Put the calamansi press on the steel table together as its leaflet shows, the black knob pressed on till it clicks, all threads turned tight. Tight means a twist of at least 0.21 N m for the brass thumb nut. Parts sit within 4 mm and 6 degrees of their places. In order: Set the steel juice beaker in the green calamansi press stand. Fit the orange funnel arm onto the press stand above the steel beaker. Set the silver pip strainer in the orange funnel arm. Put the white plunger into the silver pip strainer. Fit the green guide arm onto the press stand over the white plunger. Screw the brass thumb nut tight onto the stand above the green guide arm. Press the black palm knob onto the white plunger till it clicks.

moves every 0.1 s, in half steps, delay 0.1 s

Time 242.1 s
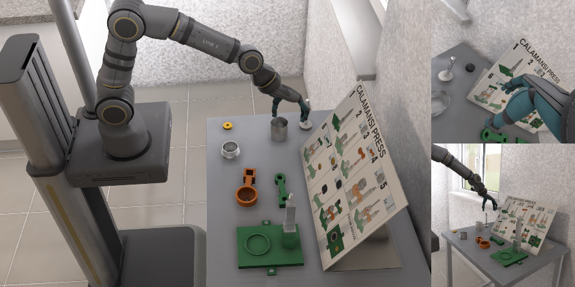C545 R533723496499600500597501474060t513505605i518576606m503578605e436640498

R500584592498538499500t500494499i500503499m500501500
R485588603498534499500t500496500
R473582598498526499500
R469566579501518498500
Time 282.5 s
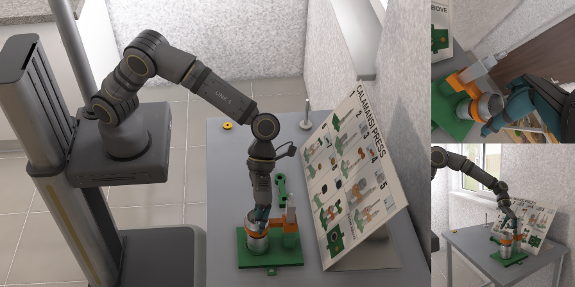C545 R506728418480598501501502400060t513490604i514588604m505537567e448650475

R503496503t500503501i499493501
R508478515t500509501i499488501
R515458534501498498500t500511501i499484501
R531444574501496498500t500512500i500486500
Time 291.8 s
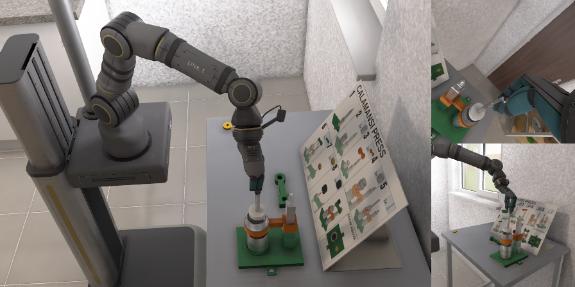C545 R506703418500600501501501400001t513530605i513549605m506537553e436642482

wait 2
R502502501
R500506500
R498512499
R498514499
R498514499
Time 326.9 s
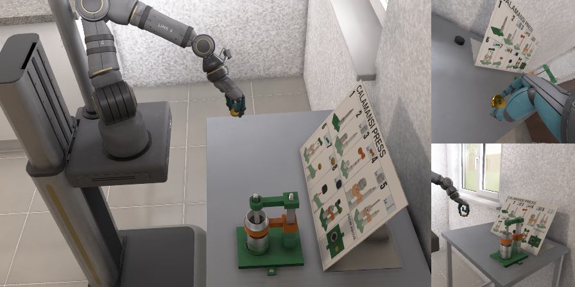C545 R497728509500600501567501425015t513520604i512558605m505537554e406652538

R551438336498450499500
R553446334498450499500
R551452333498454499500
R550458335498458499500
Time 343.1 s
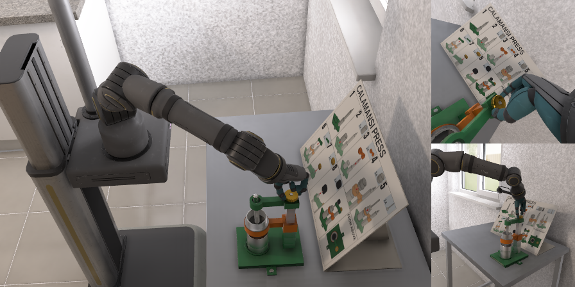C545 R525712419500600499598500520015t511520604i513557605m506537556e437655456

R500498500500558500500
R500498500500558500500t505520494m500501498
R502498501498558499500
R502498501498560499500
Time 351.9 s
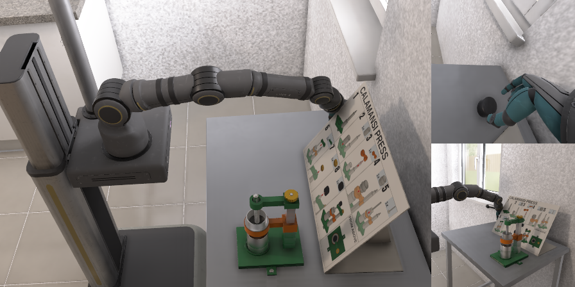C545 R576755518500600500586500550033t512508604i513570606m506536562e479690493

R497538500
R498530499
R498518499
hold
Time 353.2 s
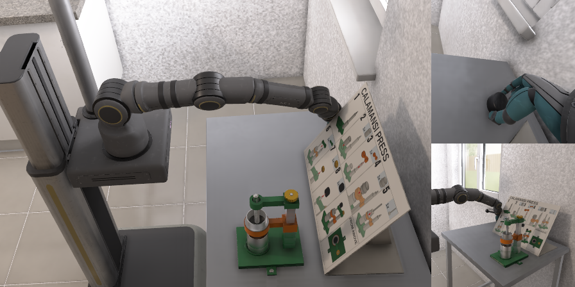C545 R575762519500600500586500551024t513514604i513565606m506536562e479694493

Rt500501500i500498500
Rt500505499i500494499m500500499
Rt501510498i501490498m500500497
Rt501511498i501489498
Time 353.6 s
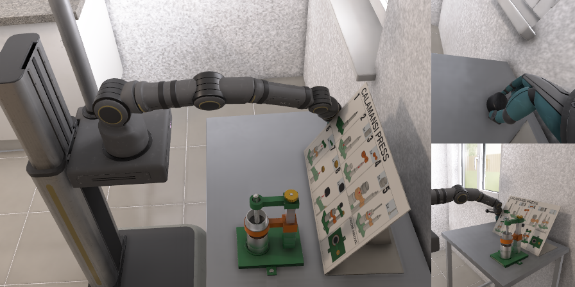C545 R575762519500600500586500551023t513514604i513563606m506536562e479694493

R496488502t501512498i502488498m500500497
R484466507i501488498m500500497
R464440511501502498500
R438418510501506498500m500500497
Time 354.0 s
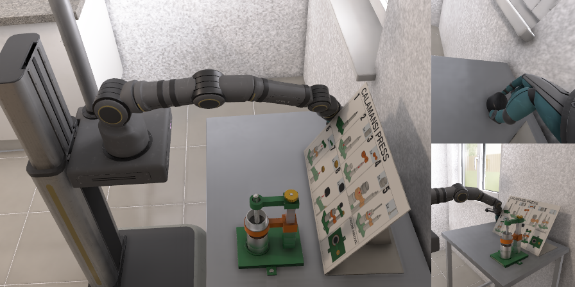C545 R574760519500600500586500551022t513515604i513562605m506537558e479692493

R412404501500510500500
R391394486500516500500
R380390465499522502500t500512498m500500498
R378390445500528503500
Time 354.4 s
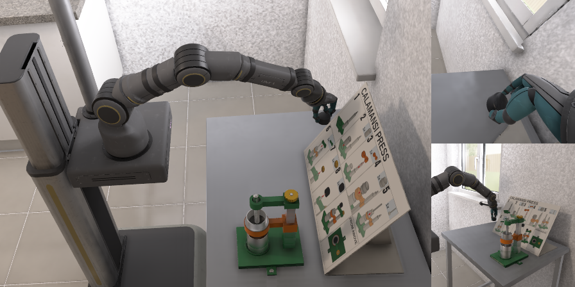C545 R561745519501600500589499546022t513515604i512562605m506537555e471670489

R379394425500536503500
R387398408500544503500m500501499
R393404395500550503500
R400412383500556503500
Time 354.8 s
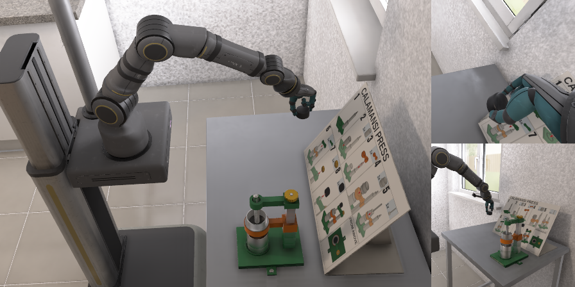C545 R543729508501600500596499528022t512515604i512562605m506537553e452648488

R408418374500560503500
R413424365502562501500
R420430357502562501500
R425434351500560500500
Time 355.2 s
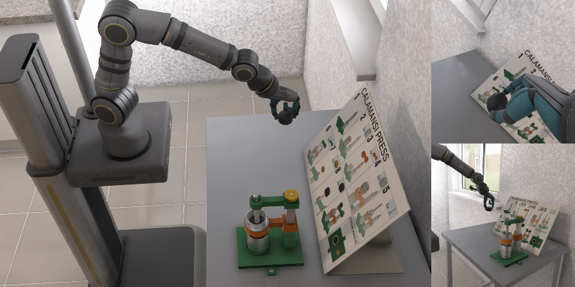C545 R529716488501600501600499497022t512515604i512562605m506538553e433639492

R432440346499556502500
R437446343499550502500
R441452339499542502500
R445456334499534502500
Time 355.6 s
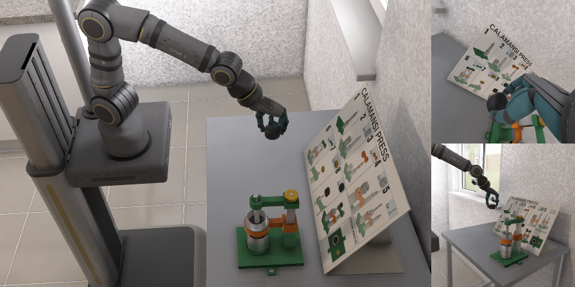C545 R518707465501600501595499468022t512515604i512562605m506538553e422636494

R449464332499528502500
R453470331499522502500
R459480336499516502500
R465488344
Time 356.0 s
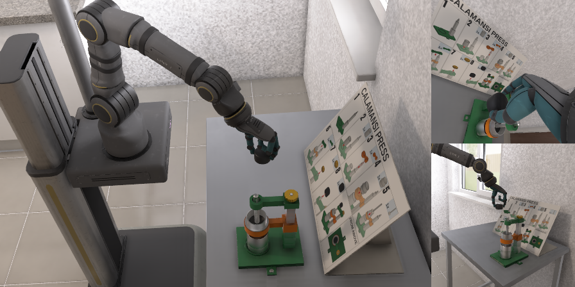C545 R510702439500600500589500454022t512515604i512562605m506538553e422637492

R473504372500504500500
R482520408
R490526447
hold
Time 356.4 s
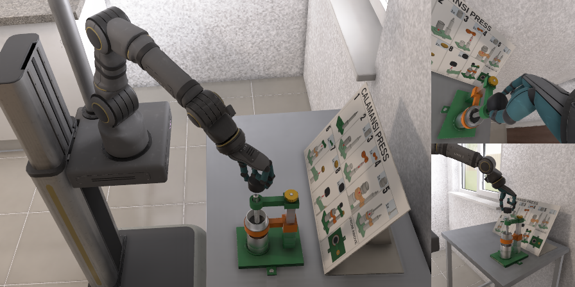C545 R506703420500600501588500452022t512515604i512562605m506538553e428638484

hold
hold
hold
hold
R502502501t501519496i503482495
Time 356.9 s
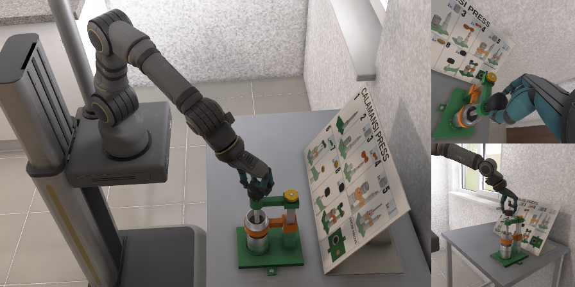C545 R506704418500600500588500452022t512515604i512562605m506538553e429639483

R502506501t501527492i504474491
R502512501t502528492i504473491
R502514501
R502514501
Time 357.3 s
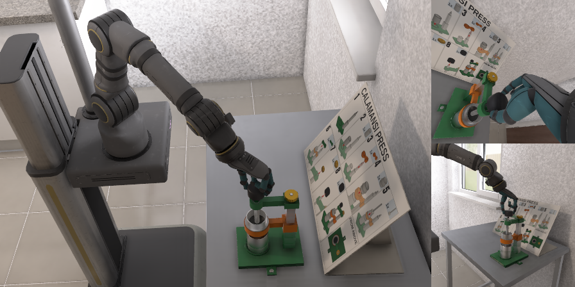C545 R506705418500600500588500452021t511516604i514561605m506538553e429639483

R502514501
R500514500
R500514500
R501514498
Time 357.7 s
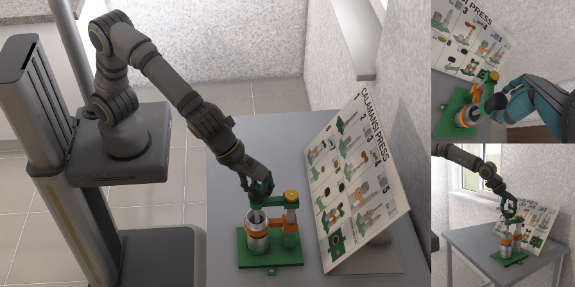C545 R506708418500600500588500452021t511516604i515561605m506538553e429639482

R503514500t505528492
R503514500
R502516501
R503520500
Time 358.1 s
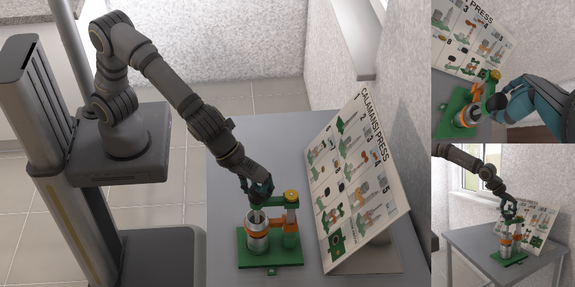C545 R506709418501600500588500452021t511516604i515561605m506538553e430639482

R503524500
R503524500t506528492
R504500498500500500500
R503500500t504528492
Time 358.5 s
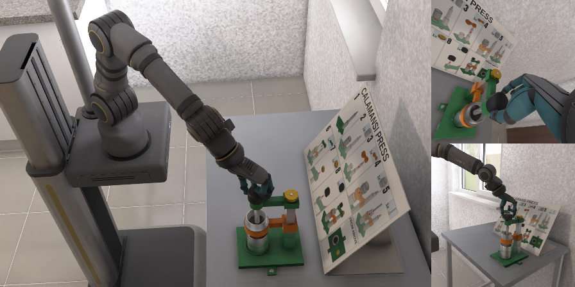C545 R506710418501600500588499452021t511516604i515561605m506538553e430639482

hold
hold
hold
hold
R501500498
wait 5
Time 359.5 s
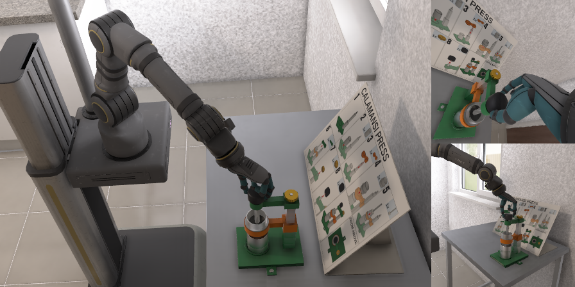C545 R506709418501600500588499452021t511516604i515561605m506538553e429639482

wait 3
R503502500500502500500t502515497i500486497
R503504500t499500500i500499500
Rt500499500i500501500
R503498500502500501500t500499500i500501500
R502474501t500499500i500502500
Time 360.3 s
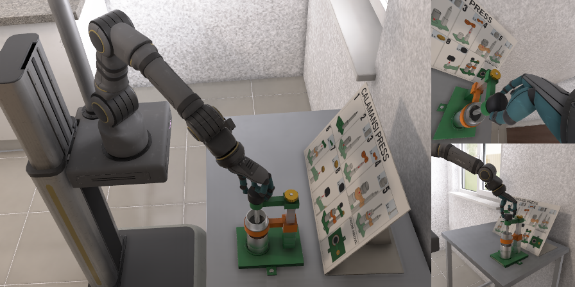C545 R506709418501600500587499451025t511513604i515563606m506538553e430639482

R497446503t501498500i501503500
R479422516t501492500i499509500m500499503
R457416532t502489500i499512500m500500505
R445434540t501492500i498509500m500500505
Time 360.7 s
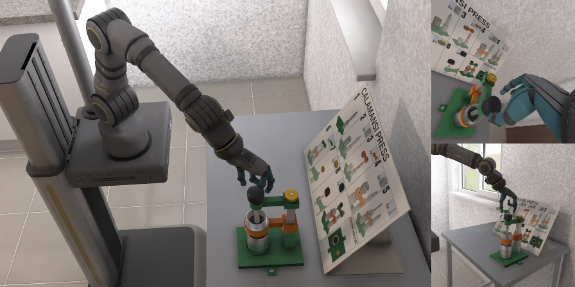C545 R504702419500600500587500451032t512508605i515569606m506537555e428639484

R445460542m500500505
R461482530m500499504
Ri499500500m500500503
Rt500501500
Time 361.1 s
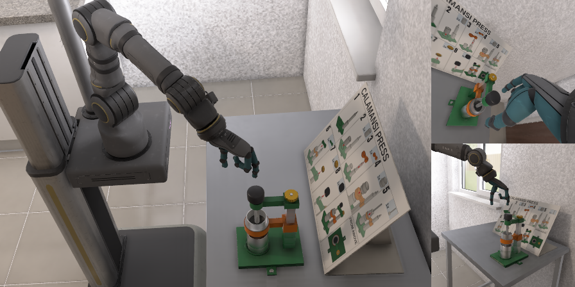C545 R496695425501600500587499451041t512502604i514575606m506536561e419636491

R499500502
hold
hold
hold
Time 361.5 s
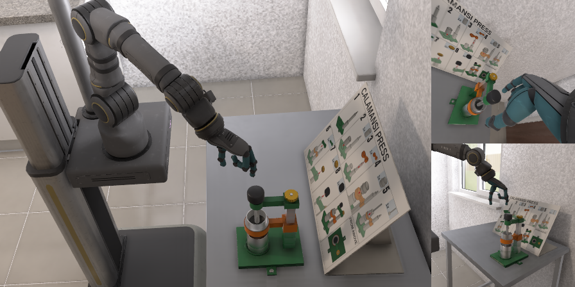C545 R496695425500600500587500451041t512503604i513575606m506537562e418636492

hold
hold
hold
hold
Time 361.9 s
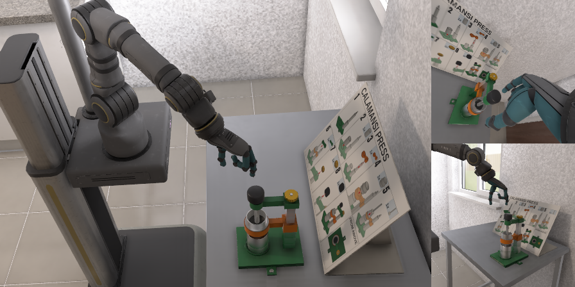C545 R496695425500600500587500451041t512503604i513575606m506537562e418636492

done
